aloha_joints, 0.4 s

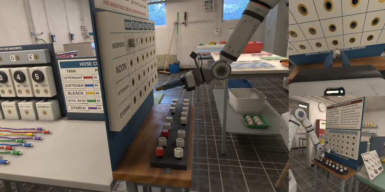R joints -11 17 134 6 -44 0, 633 100 1033, 95 12 -29, 11 -99 -5, 25. Torso joints 462. Camera 400 917 1249, 36 -89 -28, -93 -36 -7
[-0.198, 0.303, 2.332, 0.097, -0.774, 0.002, 0.23, 0.462]

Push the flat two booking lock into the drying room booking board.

[-0.220, 0.456, 2.313, 0.119, -1.147, 0.010, 0.00, 0.462]
